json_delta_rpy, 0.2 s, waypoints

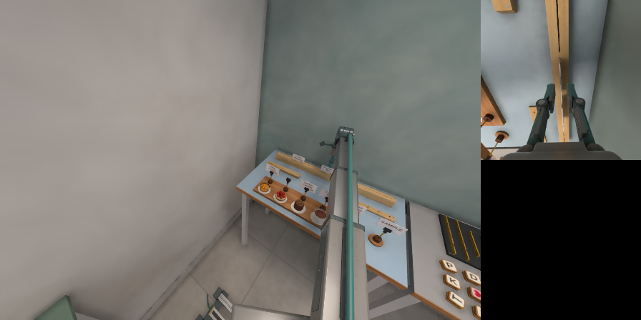R 913 -299 125, 0 0 -100, 86 -51 0, 20. Base. Camera 40 181 795, 78 10 -62, 13 -99 0

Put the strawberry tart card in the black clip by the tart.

{"arm": {"position": {"x": -0.1, "y": 0.3, "z": -20.0}, "rotation": {"roll": 0.1, "pitch": -0.2, "yaw": -0.1}}, "base": {"forward": 0.0, "left": 0.3, "turn_left": 0.0}}
